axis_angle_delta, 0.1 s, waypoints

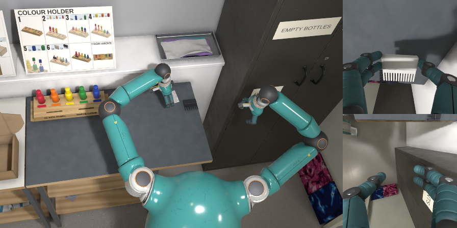R 451 -220 222, 25 6 -97, 94 22 26, 53, tips 0 -36 145, 12 34 147, -12 34 147. L 614 131 65, 10 -17 -98, 94 35 3, 65, tips 0 41 145, 12 -41 147, -12 -41 147. Base. Camera -460 240 1526, 56 -8 -83, 3 -99 11

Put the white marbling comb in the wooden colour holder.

right position: 0.0 0.0 0.0; gripper: 5.3; thumb: 0.0 0.1 0.0; index: 0.0 0.0 0.0; middle: 0.0 0.0 0.0
left position: -0.1 0.4 1.1; rotation: -0.49 -0.44 -0.75 8.7; gripper: 5.0; thumb: 0.0 -1.5 -0.2; index: 0.0 1.1 -0.1; middle: 0.0 1.2 -0.1
base: 0.0 0.0 0.0
